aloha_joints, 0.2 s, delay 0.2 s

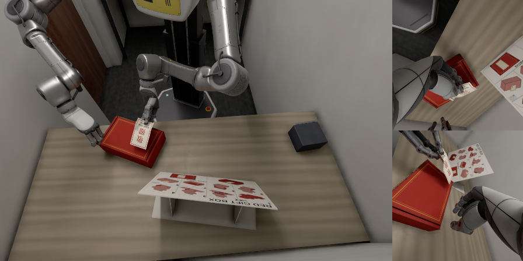R joints 62 41 -76 94 70 -37 -18, 686 -38 156, 23 -1 -97, 16 99 3, 22, tips 15 31 134, 25 69 135, 6 70 135, -11 71 131. L joints 60 41 -101 128 17 -93 -60, 543 129 169, 95 15 -28, 28 0 96, 0, tips 17 -43 134, 25 -55 135, 7 -57 135, -11 -52 132. Torso joints 833. Base. Camera 870 498 899, -44 -19 -88, -39 92 -1
[1.054, 0.717, -1.769, 2.240, 0.299, -1.624, -1.052, 0.00, 0.017, -0.043, 0.134, 0.025, -0.055, 0.135, 0.007, -0.057, 0.135, -0.011, -0.052, 0.132, 1.089, 0.707, -1.327, 1.640, 1.216, -0.651, -0.307, 0.21, 0.015, 0.031, 0.134, 0.025, 0.069, 0.135, 0.006, 0.070, 0.135, -0.011, 0.071, 0.131, 0.833, 0.000, 0.000, 0.000]

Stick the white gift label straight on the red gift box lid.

[1.075, 0.509, -1.726, 2.067, 0.390, -1.638, -1.046, 0.00, 0.018, -0.054, 0.131, 0.023, -0.049, 0.133, 0.007, -0.053, 0.134, -0.011, -0.052, 0.132, 1.088, 0.707, -1.327, 1.640, 1.216, -0.651, -0.306, 0.22, 0.015, 0.031, 0.134, 0.025, 0.070, 0.136, 0.006, 0.070, 0.136, -0.011, 0.071, 0.131, 0.833, 0.000, 0.000, 0.000]
